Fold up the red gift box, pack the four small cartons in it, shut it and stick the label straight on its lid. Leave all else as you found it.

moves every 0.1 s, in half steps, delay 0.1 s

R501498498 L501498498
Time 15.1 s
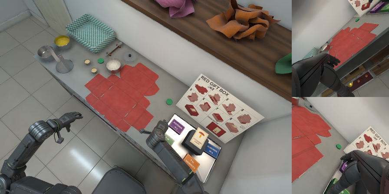C565 R537709296500600500555500584081t513490603i518589604m503590605r489590602l476588586e564650212 L417707301500600500445500417081t513510603i518411604m503410605r489410602l476412586e362696230

R501494498 L501494498
R501484498e499488502 L499484498e500486500
R499470498e499472502 L499470498e500470500
R499454496e499456502 L499452498e500454500
R499440496e498446501 L501440496e501446504
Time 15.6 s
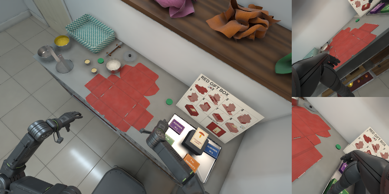C565 R537705296500600500555500584081t513490603i518589604m503590605r489590602l476588586e564646212 L417702301500600500445500417081t513510603i518411604m503410605r489410602l476412586e362692230

R501434498e498442499 L501434496e502442506
R501436498e498444501 L501436498e501444504
R501440498e498444501 L501438498e501442504
R499442498e499446502 L501442498e501444502
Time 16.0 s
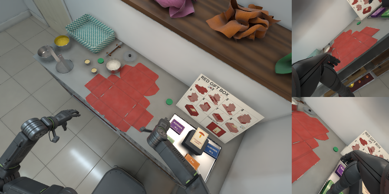C565 R537696296500600500555500584081t513490603i518589604m503590605r489590602l476588586e564636212 L417693301500600500445500416081t513510603i518411604m503410605r489410602l476412586e362683231

R499442498e498444501 L501442498e500442500
R499444496e499446502 L499444498e500444500
R501444496e498446501 L499442498e500444500
R501448496e499450502 L499446496e500448500
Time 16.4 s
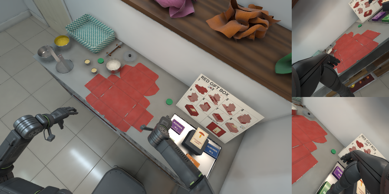C565 R537686296500600500555500584081t513490603i518589604m503590605r489590602l476588586e564627212 L417684301500600500445500417081t513510603i518411604m503410605r489410602l476412586e362673231

R501448498e499450502 L501446496e500448500
R501446498e499448502 L501446496e500448500
R499450498e499450502 L501450498e499446498
R499462498e499456504 L501462498e499452496
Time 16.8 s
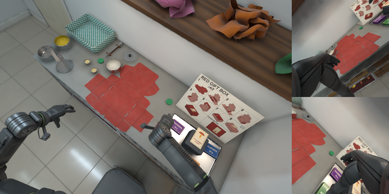C565 R537676296500600500555500584081t513490603i518589604m503590605r489590602l476588586e564618212 L417674301500600500445500417081t513510603i518411604m503410605r489410602l476412586e362664231

R499478496 L501478498
hold
hold
hold
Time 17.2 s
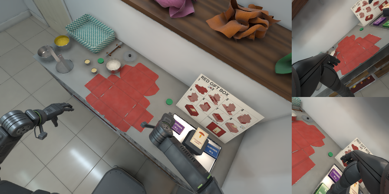C565 R537674296500600500555500584081t513490603i518589604m503590605r489590602l476588586e564615212 L417671301500600500445500417081t513510603i518411604m503410605r489410602l476412586e362661230

R501496498 B501501500
B502506499
B505514498
B508523497
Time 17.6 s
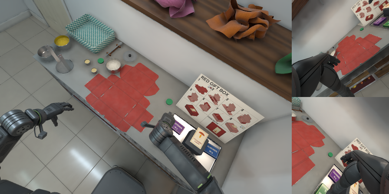C565 R536674297500600500555500583081t513490603i518589604m503590605r489590602l476588586e562615214 L416671303500600500445500417081t513510603i518411604m503410605r489410602l476412586e360661233

B512531497
B515538496
B517543495
B518549494
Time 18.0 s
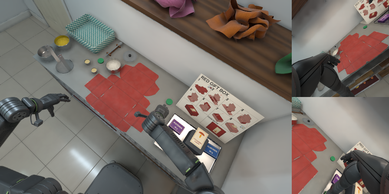C565 R528674310500600500556500583081t513490603i518589604m503590605r489590602l476588586e553615227 L408671317500600500444500417081t513510603i518411604m503410605r489410602l476412586e352661248

B520554494
B522558494
B523560493
B524562493
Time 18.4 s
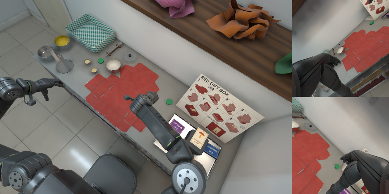C565 R513674333500600500558500581081t513490603i518589604m503590605r489590602l476588586e539615246 L394671343500600500442500419081t513510603i518411604m503410605r489410602l476412586e338661271

B525563493
B524562493
B523561492
B522559493
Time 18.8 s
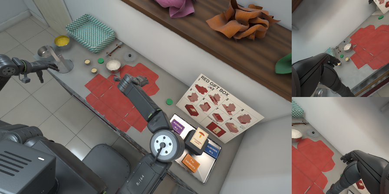C565 R501674355500600500560500580081t513490603i518589604m503590605r489590602l476588586e525615267 L382671367500600500440500420081t513510603i518411604m503410605r489410602l476412586e324661297

B521555494
B520550494
B518545494
B515540495
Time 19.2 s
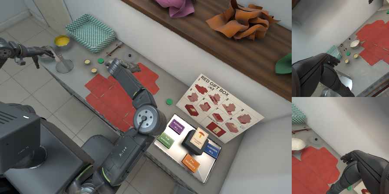C565 R492674371500600500561500579081t513490603i518589604m503590605r489590602l476588586e513614285 L373671385500600499439500421081t513510603i518411604m503410605r489410602l476412586e313661319

B512533497
B509525498
B507517498
B504509499
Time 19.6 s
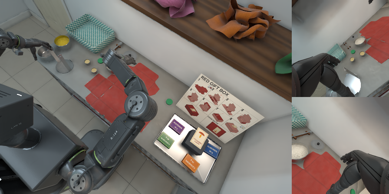C565 R486674381500600500562500579081t513490603i518589604m503590605r489590602l476588586e507614295 L367671396500600499438500421081t513510603i518411604m503410605r489410602l476412586e307661330

hold
hold
hold
hold
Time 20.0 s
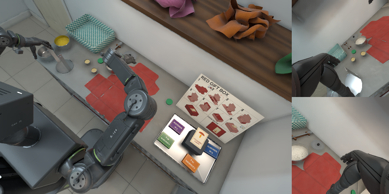C565 R487674381500600500562500579081t513490603i518589604m503590605r489590602l476588586e507614295 L368671396500600500438500421081t513510603i518411604m503410605r489410602l476412586e306661330

hold
hold
hold
hold
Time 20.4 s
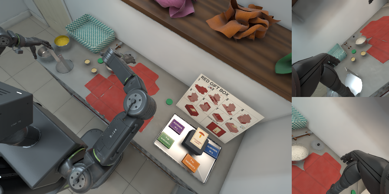C565 R486674381500600500562500579081t513490603i518589604m503590605r489590602l476588586e507615296 L367671396500600499438500421081t513510603i518411604m503410605r489410602l476412586e306661330

E492504
E471514
E445527
E431534
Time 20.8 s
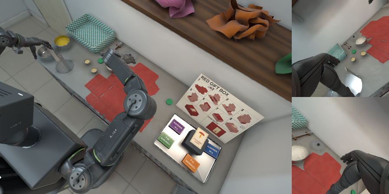C565 R486674381500600500562500579081t513490603i518589604m503590605r489590602l476588586e506614296 L367671396500600500438500421081t513510603i518411604m503410605r489410602l476412586e306661330

E439530
hold
hold
hold
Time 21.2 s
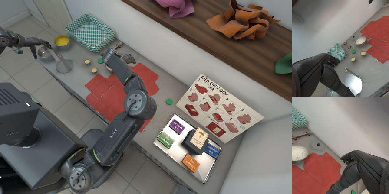C565 R486674381500600500562500579081t513490603i518589604m503590605r489590602l476588586e506614296 L367671396500600500438500421081t513510603i518411604m503410605r489410602l476412586e306661330

hold
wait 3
R498500497501500502500
R488506497500502510500
R466514496501504527500
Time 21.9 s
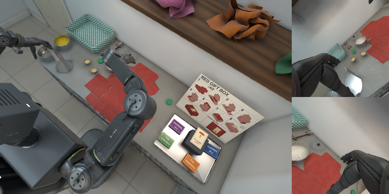C565 R485675381497600500562502579081t513490603i518589604m503590605r489590602l476588586e507615296 L367671396500600500438500421081t513510603i518411604m503410605r489410602l476412586e306661330

R437522494501506550500e513524500
R404526491502512577500e520534500
R377518489500520601500e526544497
R355498489497530626500e532558495
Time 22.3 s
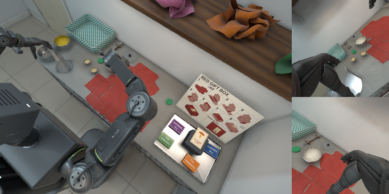C565 R471678380462593502562524575081t513490603i518589604m503590605r489590602l476588586e510620296 L367671396500600500438500421081t513510603i518411604m503410605r489410602l476412586e306661330

R349464491493540650500e538572490
R359424498486554671500e542584485
R393382510474566688500e544594478
R450352524461576700500e542602475
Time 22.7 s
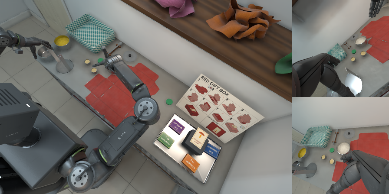C565 R444667381406528518533575557081t513490603i518589604m503590605r489590602l476588586e516632294 L367671396500600500438500421081t513510603i518411604m503410605r489410602l476412586e306661330

R507354538443582707500e538604470
R556384545428584706500e527600473
R597434549411584704500
R624496545397582700500
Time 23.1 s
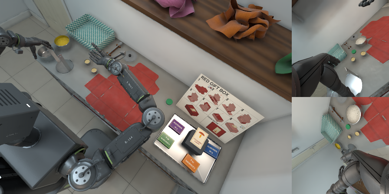C565 R453643391459445573440576525081t513490603i518589604m503590605r489590602l476588586e521647289 L367671396500600500438500421081t513510603i518411604m503410605r489410602l476412586e306661330

R639560531388580694500e513590467
R631620509382580686500e509586465
R610666478377578674500e506584462
R575692447375572658500e503574465
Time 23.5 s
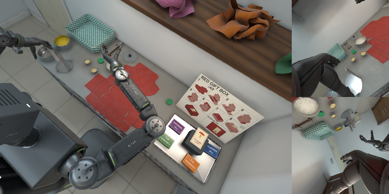C565 R476664394535507594406504535081t513490603i518589604m503590605r489590602l476588586e523661283 L367671396500600500438500421081t513510603i518411604m503410605r489410602l476412586e306661330

R539698414377566642500e502566463
R505686389380560622500e500558464
R482660372386552601500e498550468
R465628367396542584500e498542471
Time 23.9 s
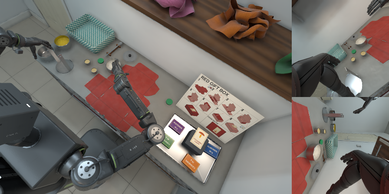C565 R478693378531577556428480567081t513490603i518589604m503590605r489590602l476588586e523671277 L367671396500600500438500421081t513510603i518411604m503410605r489410602l476412586e306661330

R460598374409534569500e497534474
R462568390424526552500e497528480
R467546412441518538500
R478526439460510524500
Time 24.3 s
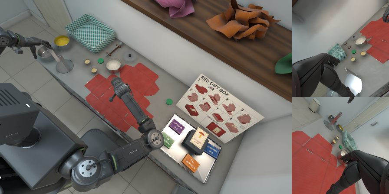C565 R471708358506599510446494584081t513490603i518589604m503590605r489590602l476588586e523677273 L367671396500600500438500421081t513510603i518411604m503410605r489410602l476412586e306661330

R487514464477506513500
hold
hold
hold
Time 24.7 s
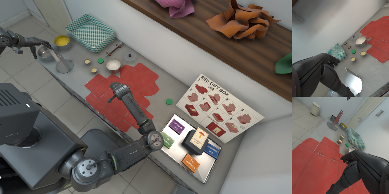C565 R470710353500600500449500586081t513490603i518589604m503590605r489590602l476588586e523677272 L367671396500600500438500421081t513510603i518411604m503410605r489410602l476412586e306661330

R500498497
hold
hold
R501496494
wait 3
R500536497
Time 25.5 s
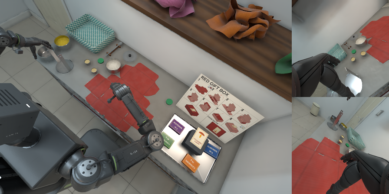C565 R470710353500600500449500586081t513490603i518589604m503590605r489590602l476588586e523677272 L367671396500600500438500421081t513510603i518411604m503410605r489410602l476412586e306661330

R499574498
R499606498
R499612498500498500500
R500606497
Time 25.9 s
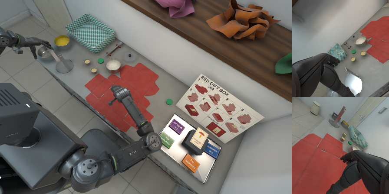C565 R469726353500600500448500585081t513490603i518589604m503590605r489590602l476588586e521683270 L367671396500600500438500421081t513510603i518411604m503410605r489410602l476412586e306661330

R499596496
R499576496
R501556494
R511530489
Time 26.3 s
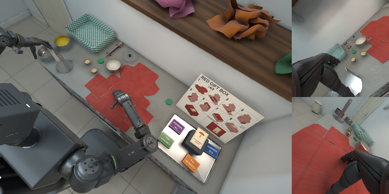C565 R469737353500600501448499585081t513490603i518589604m503589604r489590602l476588586e518689268 L367671396500600500438500421081t513510603i518411604m503410605r489410602l476412586e306661330

R526522478
R533518471
R543518467m500496502
R543518464t499497499m499493503
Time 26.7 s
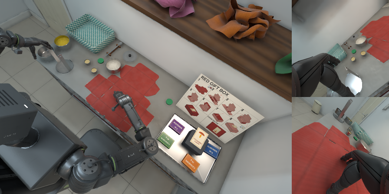C565 R474738349500600501448499585081t513492604i518590604m505596603r489590602l476588586e520688264 L367671396500600500438500421081t513510603i518411604m503410605r489410602l476412586e306661330

R543518464m499491503
R530518474t500496499m498490503
R519512482m498489503
R510482487t502496499m498488503
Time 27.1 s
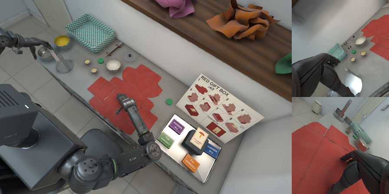C565 R478738346500600502448498585081t511490603i518589604m504595604r489590602l476588586e522687259 L367671396500600500438500421081t513510603i518411604m503410605r489410602l476412586e306661331

R512450480496498501500m498488503
R521430453500494503500m499488502
R534426423504488505500t500501500m500501500
R541438397507484505500m501505499e544444394
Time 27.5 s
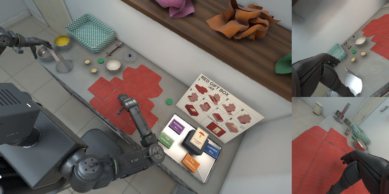C565 R481729340499600502445498584081t513487603i518589604m502583607r489590602l476588586e527682253 L368671396500600499438500421081t513510603i518411604m503410605r489410602l476412586e307661330

R547448385508482507500t500502501m501506499e539436381
R550452382508482507500m501504499e528434374
R552454381506482508500
R550454379506480508500
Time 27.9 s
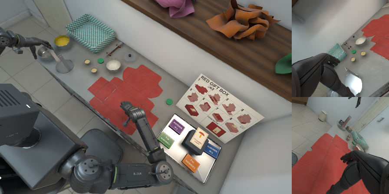C565 R489721321495600506437492577081t513489603i518589604m503589606r489590602l476588586e532672233 L367671396500600500438500421081t513510603i518411604m503410605r489410602l476412586e306661330

R549454378506480508500
R549454381508480507500
R547456387508482507500
R534468420505488506500
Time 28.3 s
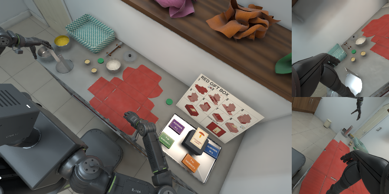C565 R497713302490599510429486569081t513490603i518589604m504589605r489590602l476588586e530659212 L367671396500600500438500421081t513510603i518411604m503410605r489410602l476412586e306661330

R518482455
hold
R502498496500498500500
hold
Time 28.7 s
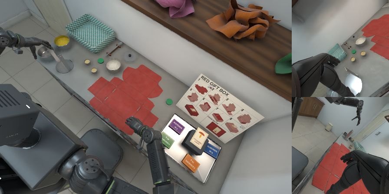C565 R499711297488599511428484567081t513490603i518589604m504589605r489590602l476588586e529654207 L367671396500600500438500421081t513510603i518411604m503410605r489410602l476412586e306661331

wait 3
R499500498
R499502498
hold
hold
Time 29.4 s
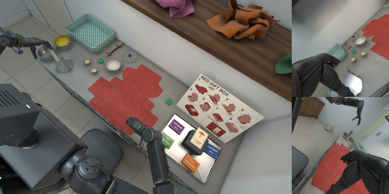C565 R499711297489599511427484567081t513490603i518589604m504589605r489590602l476588586e529655207 L367671396500600500438500421081t513510603i518411604m503410605r489410602l476412586e306661331

hold
hold
Li499500500m500506500r500501500
Li498500500m500528495r500517501l501507503
Li496500500m501547477r501544490l503531505
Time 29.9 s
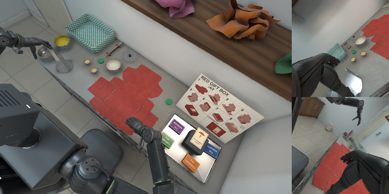C565 R499711297489599511427484567081t513490603i518589604m504589605r489590602l476588586e529655207 L367671396500600500438500421081t513510603i517411604m503419605r489413603l477413586e306661331

Li496500500m502544463r502554465l506551489
Lm502526466r502539456l505547465
Lr501515464l504525460
Lm500502493l501506475
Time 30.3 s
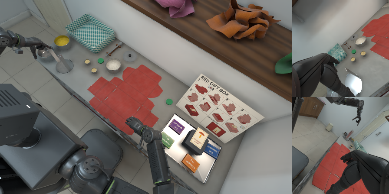C565 R499711297489599511427484567081t513490603i518589604m504589605r489590602l476588586e529655207 L367671396500600500438500421061t513511603i513412604m505463568r491467562l483468560e306661331

Lm500501495l500499491
Lm500500496r500500498
Ri499500500m500494500r500499500 Ll500499498
Ri498500500m500475496r500483501l501493503
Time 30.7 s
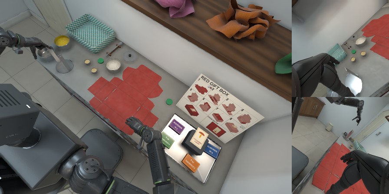C565 R499711297489599511427484567081t513490603i517589604m504586605r489589602l476588586e529655207 L367671396500600500438500421060t513511603i513412604m505463563r491467556l482467551e306661331

Ri496500500m500455479r501456489l503469505 Ll500500499
Ri496500500m501455465r502446464l506449489
Rm503472463r502462455l505453465
Rm502490476r501485464l504475461
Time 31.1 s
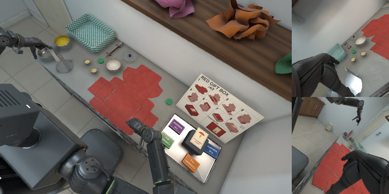C565 R499711297489599511427484567062t513489603i513589604m505539574r491535572l481538578e529655207 L367671396500600500438500421060t513511603i513412604m505463562r491467556l482467550e306661331

Rl501494475
Rm500499496l500501491
Rm500500498l500500496
Rr500501499l500501498 L502500499500502500500
Rl500500499 L510504497499504498500
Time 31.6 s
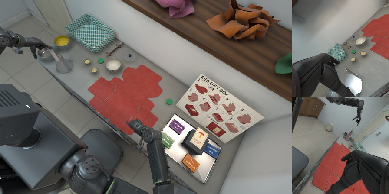C565 R499711297489599511427484567060t513490603i513588604m505537563r491533556l482533551e529655207 L367671396500600500438500421060t513511603i513412604m505463562r491467556l482467550e306661331

L522512496499510496500e506512508
L537518492498518494500e510514515
R499500498 L553524489498524494500e513520523
L567528485497532492500e519526531
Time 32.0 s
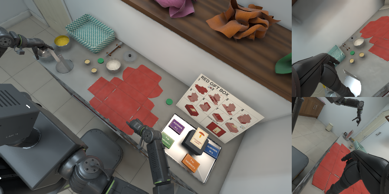C565 R499711297489599511427484567060t513490603i513588604m505537562r491534555l482533550e529655207 L372673395502600499433500426060t513511603i513412604m505463562r491467556l482467550e308662333

L581530480498538491500e523526536
L592530474499544488500e525526539
L601532467500548487500e532526544
L610530459500552487500e534524550
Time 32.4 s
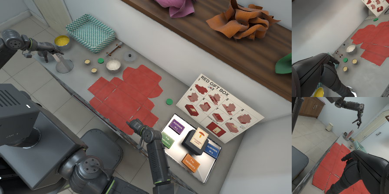C565 R499712297489599511427484567060t513490603i513588604m505537562r491534555l482533550e529655207 L388679392507600496417504445060t513511603i513412604m505463562r491467556l482467550e312667339

L614528451502556486500e538520552
L614526441503560488500e540514555
L609524435503562488500e540508555
L604522429504562489500e541502556
